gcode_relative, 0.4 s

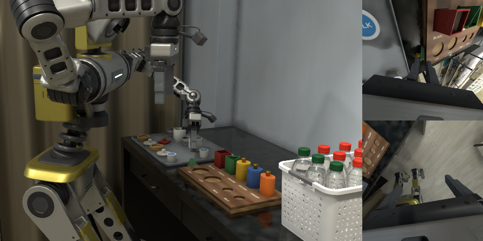R 304 -265 391, 0 0 -100, 0 -100 0, 110. L 310 338 75, 9 -58 -81, 22 -78 58, 17. Base. Camera 485 -1259 576, -14 96 -24, 99 14 2

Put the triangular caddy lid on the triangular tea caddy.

T2 G91 G1 X-5.3 Y1.4 Z-4.5 A-3.1 B2.2 C6.9 S16.9
